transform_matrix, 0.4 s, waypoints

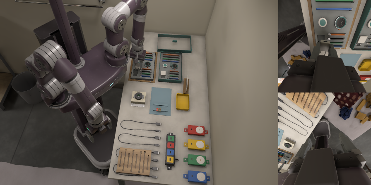R 322 -136 1052, 0 0 -100, 0 -100 0, 94. L 39 355 915, 1 0 -100, 85 53 1, 31. Base. Camera 802 -311 2146, -41 36 -84, 67 75 0
right matrix: 1.000 0.000 -0.001 0.322 0.000 -1.000 -0.001 -0.136 -0.001 0.001 -1.000 1.052; gripper: 0.094
left matrix: -0.533 0.846 0.008 0.039 0.846 0.533 0.004 0.355 -0.001 0.008 -1.000 0.915; gripper: 0.031
base: 0.000 0.000 0.000

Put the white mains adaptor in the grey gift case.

right matrix: 1.000 0.000 -0.002 0.321 0.000 -1.000 0.000 -0.136 -0.002 0.000 -1.000 1.052
left matrix: -0.672 0.741 0.001 0.026 0.741 0.672 0.003 0.343 0.002 0.003 -1.000 0.880; gripper: 0.021
